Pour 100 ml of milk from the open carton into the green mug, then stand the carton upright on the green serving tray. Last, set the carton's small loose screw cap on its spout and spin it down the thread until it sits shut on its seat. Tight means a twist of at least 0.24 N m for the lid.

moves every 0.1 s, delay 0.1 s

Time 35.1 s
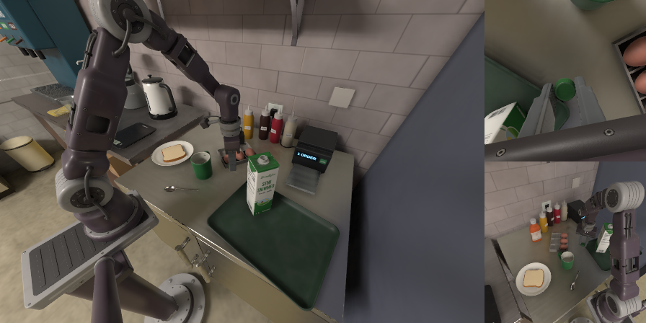C542 R493603367500600501468499595026e452497341

R507464491499455500500
R508464491499455500500
R509464490500454500500
R510465488500453501500
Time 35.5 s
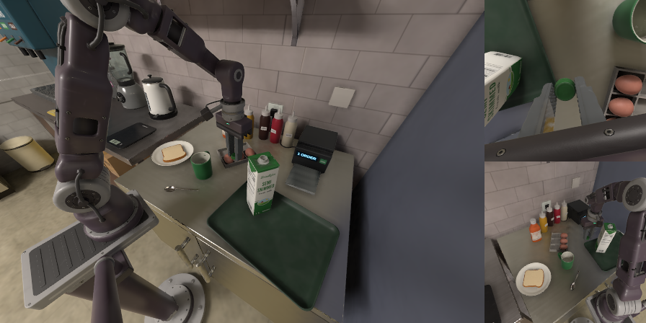C542 R497588363501600500416500555026e450493331

R511466487500455501500
R512467486500455500500
R512467485500454500500
R513468485499454500500
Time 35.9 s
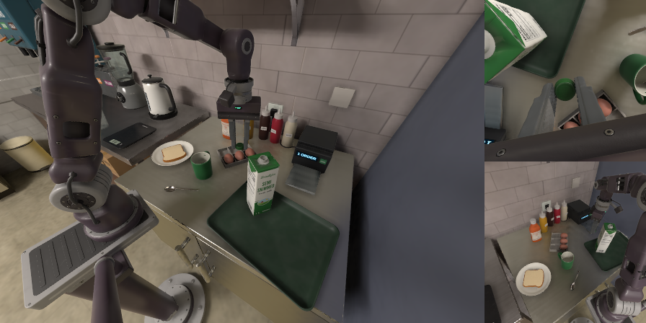C542 R501573357500600501400500492026e450491324

R515471483499454500500
R516476481500454500500
R519483477500454500500
R521490475500455500500
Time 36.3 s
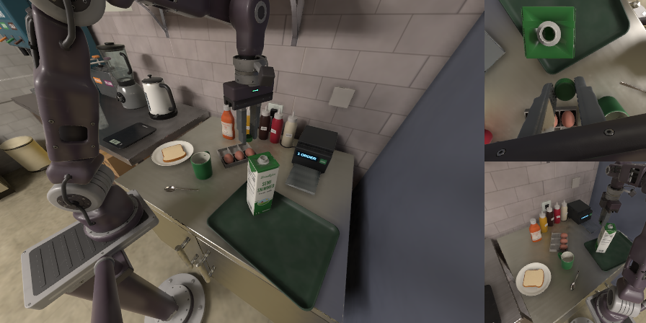C542 R507563350500600500422500438026e452491321

R521494475500459500500
R518497478500465500500
R513498484500475500500
R509499490500484500500
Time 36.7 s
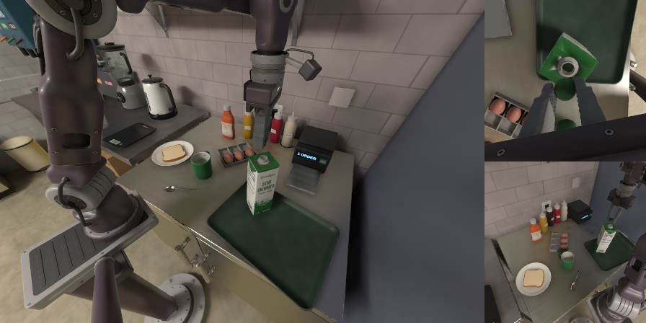C542 R516561340500600500470500405026e458494315

R505500495
R501501499499498500500
R500500500
R500500500500500500500
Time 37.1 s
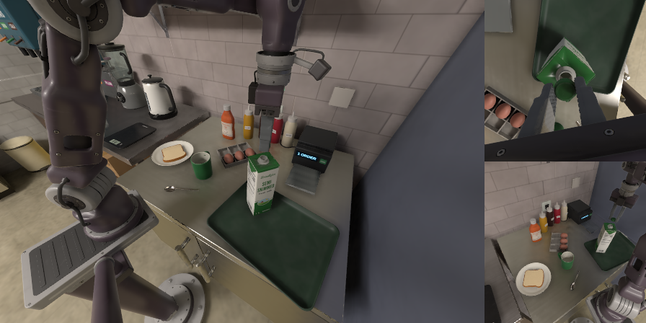C542 R517561339500600500476499403026e459494315

hold
hold
R500504500
R500508500
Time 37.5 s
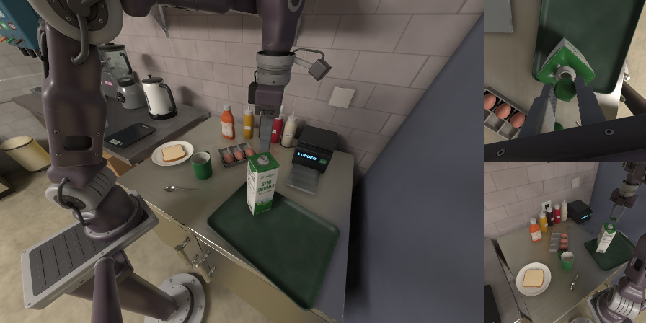C542 R517562339500600500476500403026e459494315

R500514499
R499518499
R500517500
R500513500
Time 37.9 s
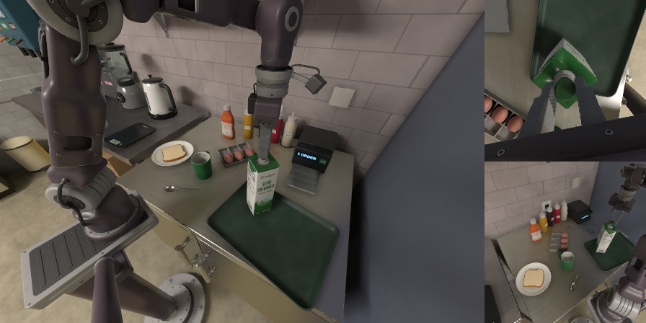C542 R517568338499600500476500403026e460495314

R500510500
R500508500
R500506500
R500504500
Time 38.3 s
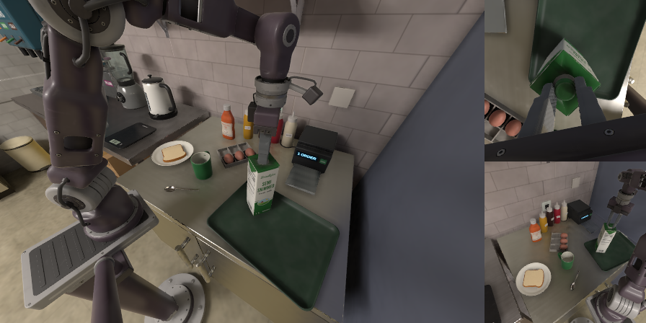C542 R517572338500600500476500403026e460495314

hold
hold
R500503500500523500500
R500503500500546500500
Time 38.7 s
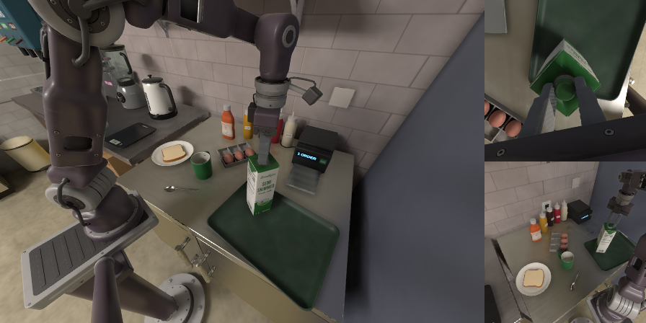C542 R517572338500600500465500406026e460495315

R500503500500556500500
R500503500500558500500
R499503500500557500500
R499503500500558500500
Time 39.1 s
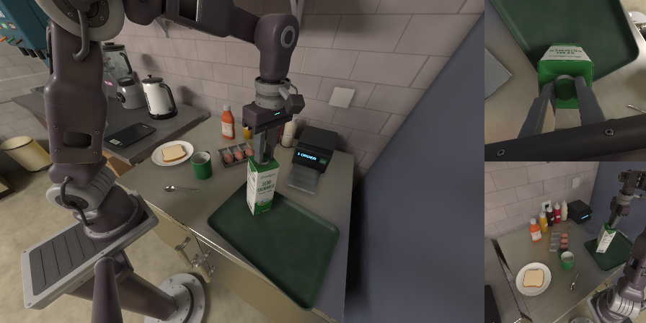C542 R517572338500600500412500452026e459494318

R500503500500558500500
R500503500500558501500
R500504500500558501500
R499504500500559500500
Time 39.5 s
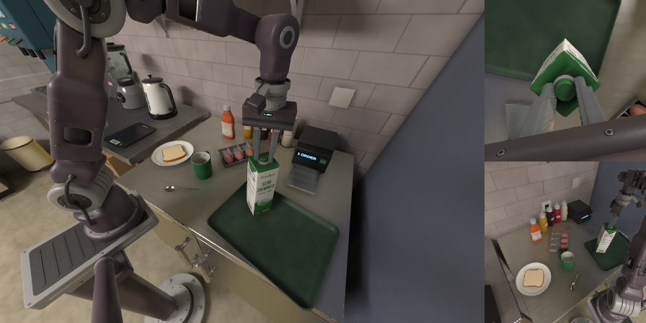C542 R517572338500600500409500542026e458494322

R499505500500558500500
R499506500500558501500
R500507500500558501500
R499508500500558501500
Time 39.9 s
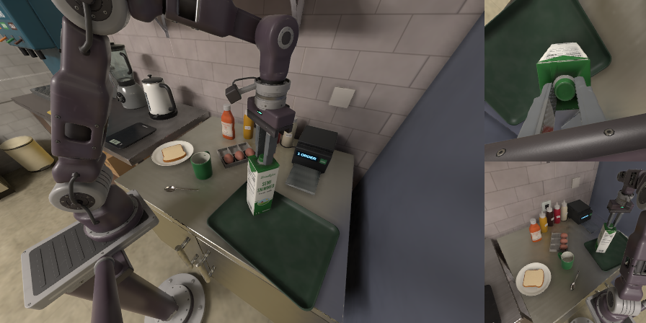C542 R517572338500600500471500596026e457494326

R499508500500557500500e500502507
R499509500500557500500e500502507
R499510500500559501500e501503509
R499511500500558501500
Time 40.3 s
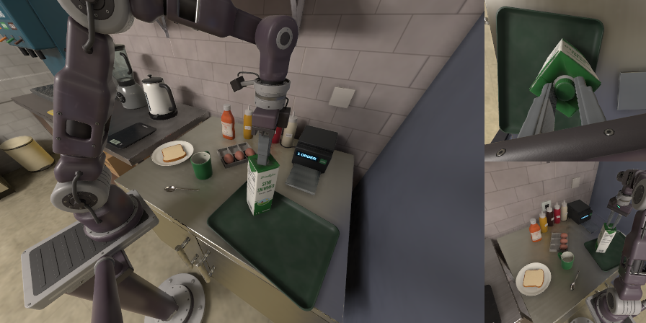C542 R517572338500600500551500586026e456495329

R499511500500557501500
R499512500500558501500
R499513500500559500500
R499514500500558500500
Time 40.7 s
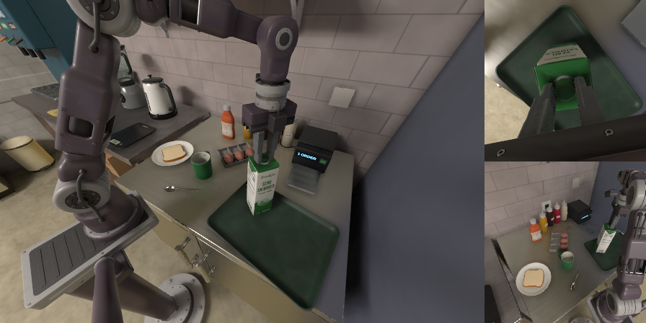C542 R517572338501600500598499520026e456496334

R499514500500557501500
R499513500500554501500
R499513500500535501500
R500513502500515500500
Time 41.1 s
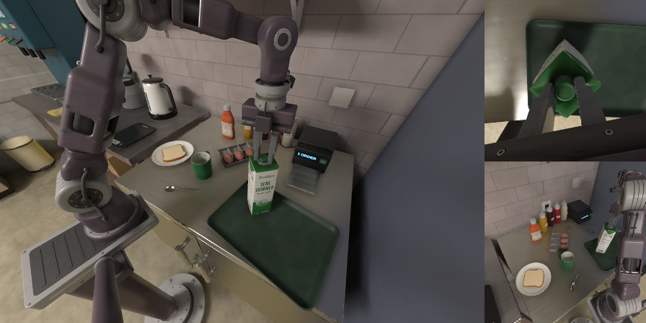C542 R517572338500600500590500456026e456497337

R500513502
hold
R500512502
R500507502
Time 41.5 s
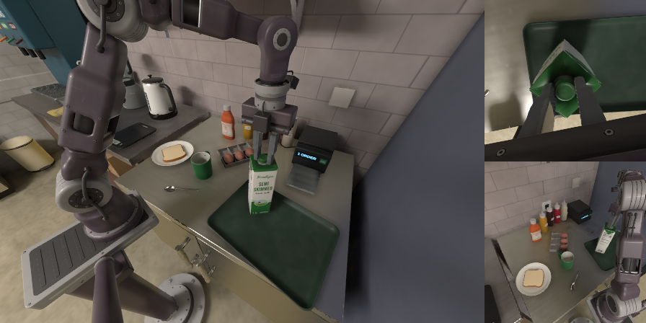C542 R517572338500600500587500451026e455497338

R500502502
R500501502
hold
hold
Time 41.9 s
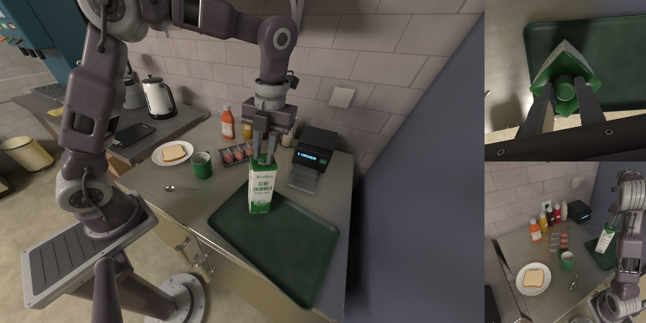C542 R517572338500600500587500450026e455497338

R500501501500500500540
R500501501500500500540
R500501501501500500540
R500501501501500500540
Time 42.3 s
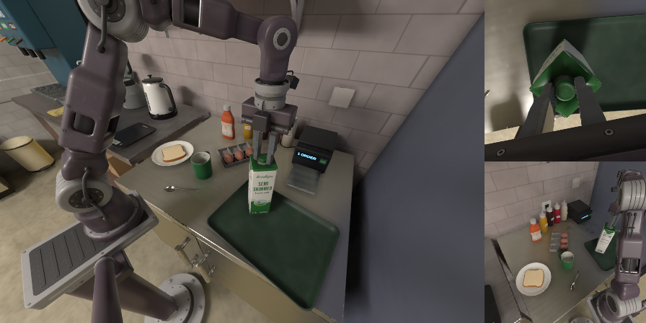C542 R517572338500600500587500450034e455497338

R500500501500500500536
hold
hold
hold
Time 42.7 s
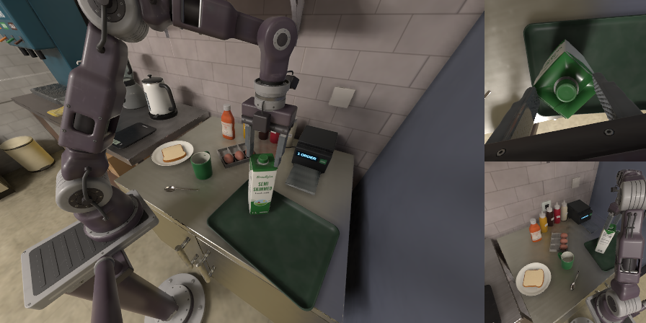C542 R517572339500600500587500450070e455497338

hold
hold
hold
hold
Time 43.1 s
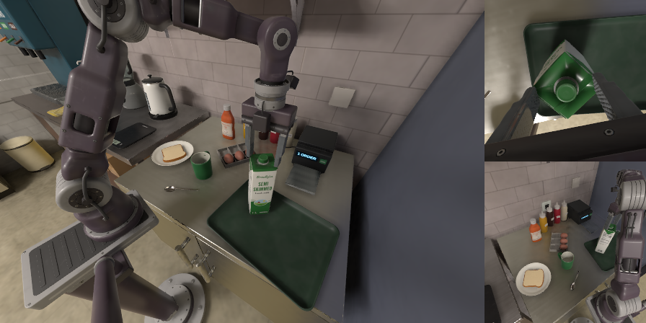C542 R517572339500600500587500450070e455497338

hold
R500499500
R500495500
R500489499
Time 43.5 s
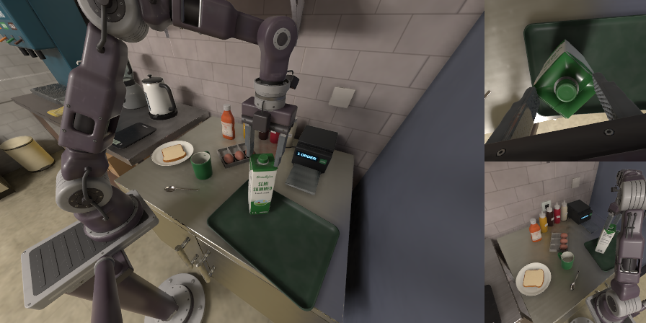C542 R517572339500600500587500450070e455497338

R496483498
R490478497
R482476495
R477477494
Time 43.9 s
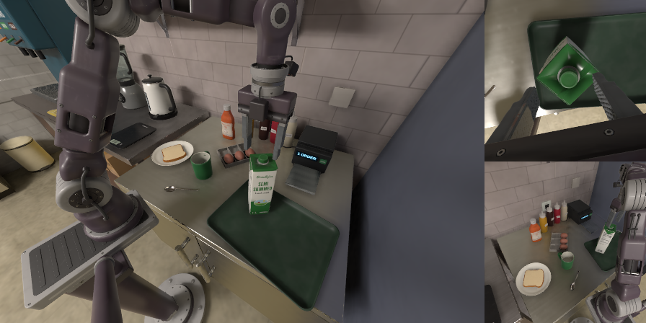C542 R513563337500600500587500450070e451494335

R477482494
R482489495
R488495497
hold
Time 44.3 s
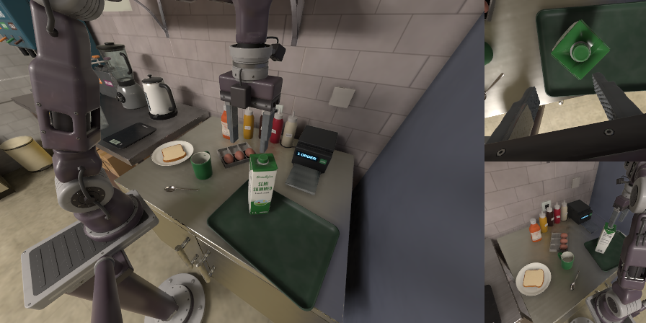C542 R506558335500600500587500450070e444490332

hold
R500500500
hold
hold
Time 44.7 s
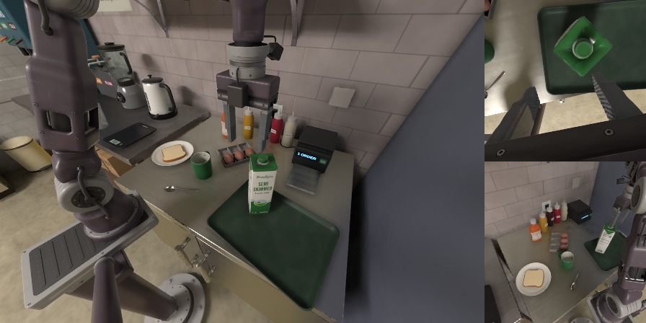C542 R505557335500600500587500450070e443490331

hold
hold
hold
hold
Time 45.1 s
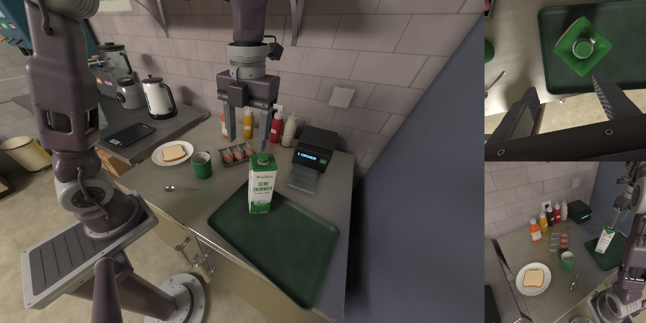C542 R505557335500600500587500450070e443490331

hold
hold
hold
hold
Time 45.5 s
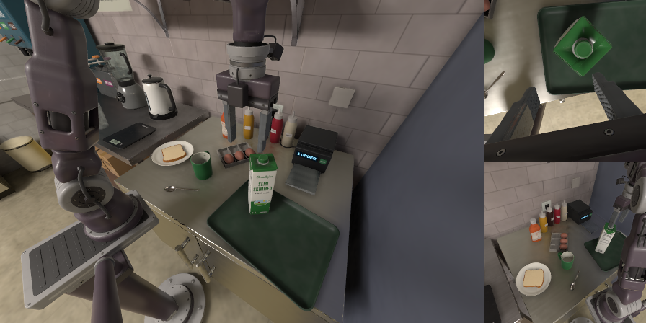C542 R505558335500600500587500450070e443490331

hold
hold
hold
hold
